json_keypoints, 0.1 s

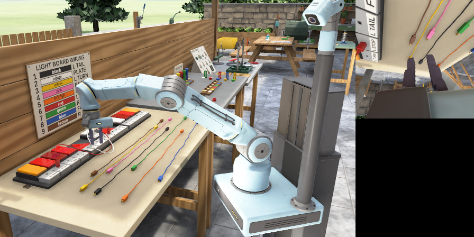R 675 -127 968, -1 21 -98, -100 -2 0, 22. Base. Camera 631 1047 1460, -23 -91 -33, -97 24 0
{"arm": {"points": [675.8, -152.0, 1085.2, 695.7, -126.8, 967.7, 653.9, -127.6, 967.8]}, "base": [0.0, 0.0, 0.000]}

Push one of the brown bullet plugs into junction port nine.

{"arm": {"points": [659.6, -180.9, 1066.9, 686.2, -140.6, 955.1, 644.9, -134.5, 955.3]}, "base": [0.0, -0.1, 0.000]}
